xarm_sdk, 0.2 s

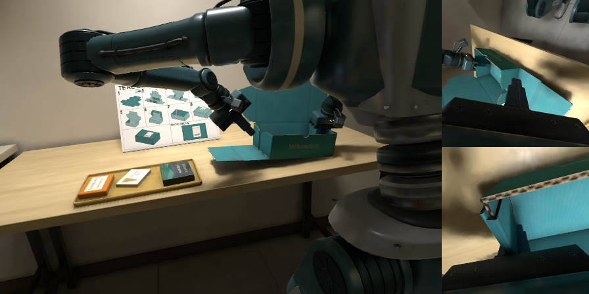R 497 -138 26, 30 13 -95, -3 99 12, 9. L 379 159 142, 15 -63 -76, 0 77 -64, 0. Base. Camera -395 394 380, 93 -17 -33, -21 -97 -8
right.set_servo_cartesian([496.6, -137.7, 25.9, 172.5, 17.5, 179.5])
right.set_gripper_position(68)
left.set_servo_cartesian([378.6, 158.5, 141.7, -139.8, 6.9, -174.5])
left.set_gripper_position(0)
base.move(0.0, 0.0, 0.0)

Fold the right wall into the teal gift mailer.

right.set_servo_cartesian([498.1, -155.5, 23.8, 168.3, 17.6, 178.3])
right.set_gripper_position(3)
left.set_servo_cartesian([374.9, 164.5, 122.8, -127.0, 4.2, -173.2])
